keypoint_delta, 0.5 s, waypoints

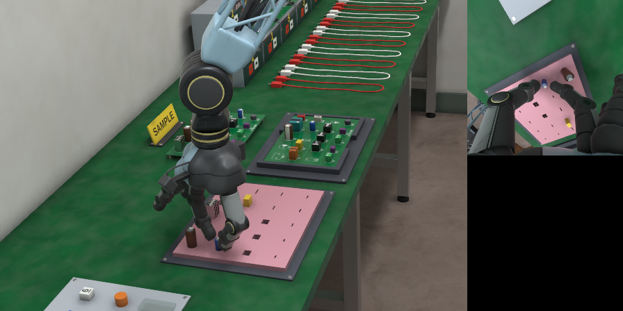R -90 703 1108, -4 100 4, -63 -5 77, 18, tips 0 -21 176, 30 125 157, 0 20 179, -30 125 157. Camera 736, -4 45 89, 100 9 0

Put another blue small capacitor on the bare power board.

R500506500497500503502500496t500502500i500500500m500497500r500500500
